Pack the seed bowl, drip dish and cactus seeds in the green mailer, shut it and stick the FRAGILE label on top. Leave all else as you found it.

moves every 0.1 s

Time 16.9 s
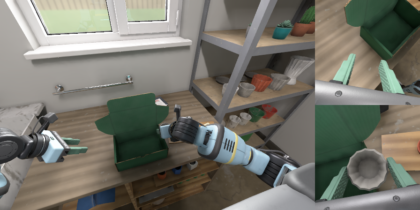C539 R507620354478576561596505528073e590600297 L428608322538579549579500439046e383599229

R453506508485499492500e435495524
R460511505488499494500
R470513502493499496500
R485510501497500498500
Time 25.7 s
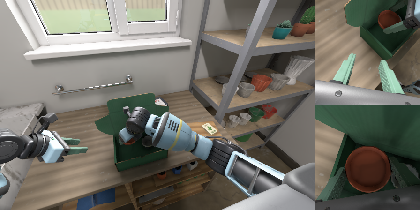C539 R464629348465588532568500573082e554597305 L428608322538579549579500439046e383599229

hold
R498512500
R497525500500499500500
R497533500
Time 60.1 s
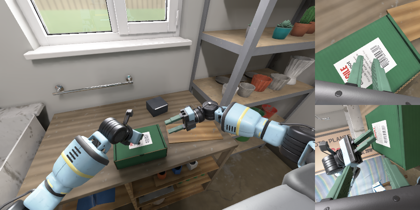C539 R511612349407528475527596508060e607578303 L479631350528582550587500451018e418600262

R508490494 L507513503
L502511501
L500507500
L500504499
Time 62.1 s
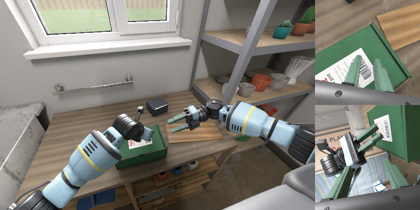C539 R513610347407528474527596507060e610577301 L488627351528582550587500451026e425598266

L474474473
L468479467500501500513
L466482464
L467483464500500500512
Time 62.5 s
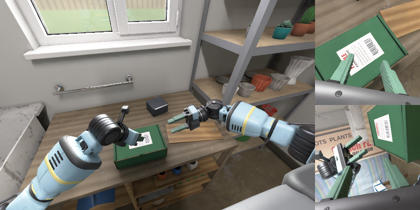C539 R513610347407528474527596507060e610577301 L476616338528582550587501451051e410599258

L467483464
L468483466499500500506
L474487472e472494481
L482491480
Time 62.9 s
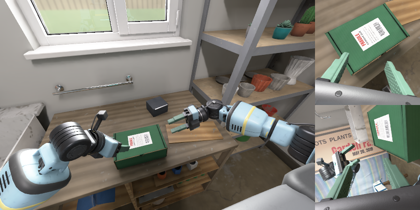C539 R513610347407528474527596507060e610577301 L462609324528582550587500451070e396598249

L490496490
hold
hold
hold
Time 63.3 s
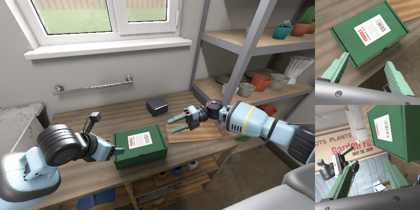C539 R513610347407528474527596507060e610577301 L460608321528582550587500451070e394598247

hold
L500500500
hold
hold
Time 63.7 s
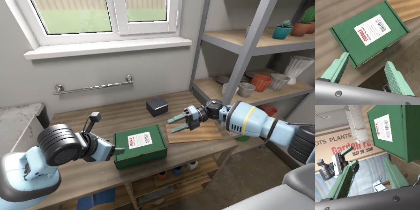C539 R513610347407528474527596507060e610577301 L460608321528582550587500451070e394598247

hold
hold
hold
hold
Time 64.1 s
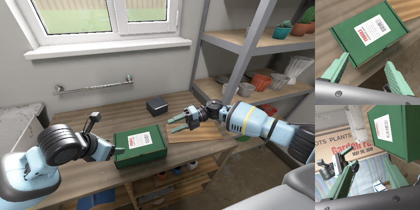C539 R513610347407528474527596507060e610577301 L460608321528582550587500451070e394598247

done
